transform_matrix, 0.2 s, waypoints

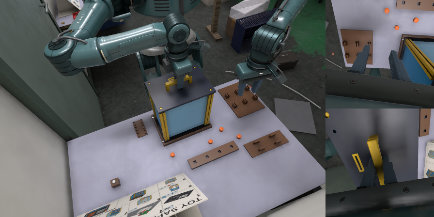R 365 -106 266, 0 0 -100, 100 1 0, 14. L 470 110 224, 0 1 -100, -17 -99 0, 40. Base. Camera 797 -276 768, -57 13 -81, 35 93 -10
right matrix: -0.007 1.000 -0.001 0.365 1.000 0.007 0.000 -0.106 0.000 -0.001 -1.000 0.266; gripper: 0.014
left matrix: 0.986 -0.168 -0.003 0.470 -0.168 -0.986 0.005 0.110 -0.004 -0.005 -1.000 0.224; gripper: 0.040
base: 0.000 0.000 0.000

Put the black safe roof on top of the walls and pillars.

right matrix: -0.007 1.000 -0.001 0.365 1.000 0.007 0.000 -0.106 0.000 -0.001 -1.000 0.260; gripper: 0.000
left matrix: 0.986 -0.168 -0.003 0.470 -0.168 -0.986 0.005 0.110 -0.003 -0.005 -1.000 0.224
